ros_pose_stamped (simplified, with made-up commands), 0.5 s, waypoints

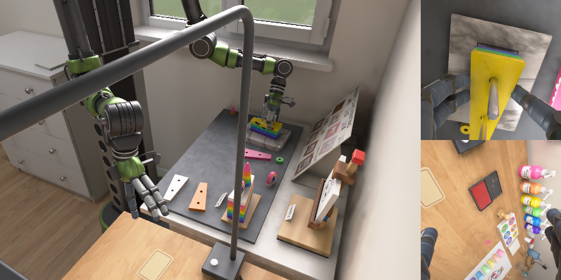R 565 -386 256, 62 -19 -76, 77 -1 64, 126, tips 0 -75 146, 12 74 147, -12 74 147. L 469 375 97, -3 3 -100, 28 -96 -3, 43, tips 0 31 145, 12 -29 146, -12 -29 146. Base. Camera 1005 -658 835, -53 61 -59, 76 65 0
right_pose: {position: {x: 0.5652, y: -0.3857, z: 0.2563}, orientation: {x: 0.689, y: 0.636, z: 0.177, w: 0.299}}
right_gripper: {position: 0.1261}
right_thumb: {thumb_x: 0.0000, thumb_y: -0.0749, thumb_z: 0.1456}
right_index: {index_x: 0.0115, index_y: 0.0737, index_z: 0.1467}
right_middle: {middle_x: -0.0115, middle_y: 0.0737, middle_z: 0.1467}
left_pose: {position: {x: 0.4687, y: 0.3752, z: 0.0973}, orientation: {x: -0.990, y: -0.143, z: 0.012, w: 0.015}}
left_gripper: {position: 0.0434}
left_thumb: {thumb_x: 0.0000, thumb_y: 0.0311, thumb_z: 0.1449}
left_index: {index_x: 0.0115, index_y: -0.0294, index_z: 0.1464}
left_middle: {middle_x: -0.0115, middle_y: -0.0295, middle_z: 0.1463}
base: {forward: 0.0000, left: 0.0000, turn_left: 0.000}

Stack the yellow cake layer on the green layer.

right_pose: {position: {x: 0.5650, y: -0.3860, z: 0.2565}, orientation: {x: 0.690, y: 0.637, z: 0.174, w: 0.298}}
right_index: {index_x: 0.0115, index_y: 0.0736, index_z: 0.1468}
right_middle: {middle_x: -0.0115, middle_y: 0.0736, middle_z: 0.1468}
left_pose: {position: {x: 0.4688, y: 0.3745, z: 0.0982}, orientation: {x: -0.990, y: -0.143, z: 0.011, w: 0.015}}
left_gripper: {position: 0.0547}
left_thumb: {thumb_x: 0.0000, thumb_y: 0.0388, thumb_z: 0.1449}
left_index: {index_x: 0.0115, index_y: -0.0373, index_z: 0.1465}
left_middle: {middle_x: -0.0115, middle_y: -0.0368, middle_z: 0.1464}
base: {forward: -0.0002, left: -0.0002, turn_left: 0.000}
